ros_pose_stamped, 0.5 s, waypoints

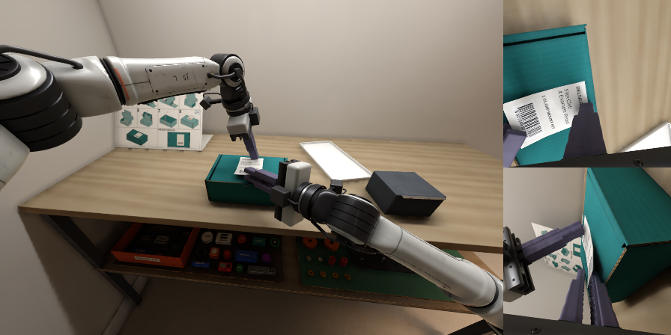R 527 38 97, 70 68 -21, -30 2 -95, 9. L 634 34 96, 27 -22 -94, 96 -3 28, 0. Base. Head 4 34. Camera 158 7 364, 83 6 -55, 7 -100 0
right_pose: {position: {x: 0.5268, y: 0.0384, z: 0.0968}, orientation: {x: -0.677, y: 0.380, z: -0.178, w: 0.605}}
right_gripper: {position: 0.0095}
left_pose: {position: {x: 0.6335, y: 0.0337, z: 0.0961}, orientation: {x: 0.718, y: 0.673, z: 0.023, w: 0.176}}
left_gripper: {position: 0.0000}
base: {forward: 0.0000, left: 0.0000, turn_left: 0.000}
head: {pan: 0.074, tilt: 0.587}

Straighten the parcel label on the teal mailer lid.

right_pose: {position: {x: 0.4920, y: 0.0467, z: 0.0880}, orientation: {x: -0.688, y: 0.411, z: -0.142, w: 0.582}}
right_gripper: {position: 0.0101}
left_pose: {position: {x: 0.6329, y: 0.0347, z: 0.0920}, orientation: {x: 0.721, y: 0.670, z: 0.019, w: 0.174}}
base: {forward: 0.0001, left: 0.0000, turn_left: -0.001}
